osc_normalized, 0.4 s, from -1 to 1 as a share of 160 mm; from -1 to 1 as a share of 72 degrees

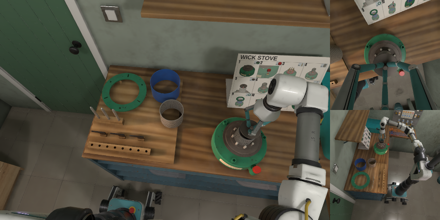R 464 -602 1090, 0 0 -100, -73 -68 0, 11, tips 0 -10 199, 11 7 199, -11 6 199. Base. Camera 109 -331 1893, 44 10 -89, 14 -99 -4

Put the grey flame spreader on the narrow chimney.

[-0.017, 0.011, -0.052, 0.000, 0.000, 0.000, 1.00, 0.000, 0.000, 0.000, 0.000, 0.000, 0.000, 0.000, 0.000, 0.000, 0.000, 0.000, 0.000]
